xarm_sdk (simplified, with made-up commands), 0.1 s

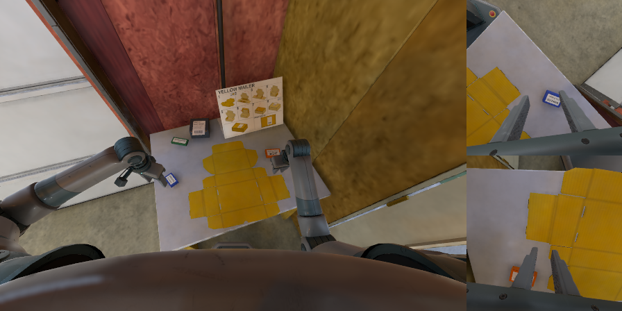R 528 -224 123, 18 4 -98, -21 98 0, 28. L 433 330 200, 6 7 -100, 29 95 8, 61. Base. Head 0 57. Camera 123 2 893, 54 0 -84, 0 -100 0
right.set_servo_cartesian([527.6, -223.9, 122.7, -179.9, 10.5, -168.1])
right.set_gripper_position(187)
left.set_servo_cartesian([433.3, 330.4, 200.2, 175.2, 2.2, 162.9])
left.set_gripper_position(406)
base.move(0.0, 0.0, 0.0)
head.move(-0.1, 57.3)

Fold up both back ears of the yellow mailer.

right.set_servo_cartesian([553.3, -218.8, 96.9, -180.1, 4.5, -168.1])
right.set_gripper_position(19)
left.set_servo_cartesian([451.3, 280.4, 160.0, 176.7, 1.9, 173.0])
left.set_gripper_position(236)
base.move(0.1, 0.0, 0.0)
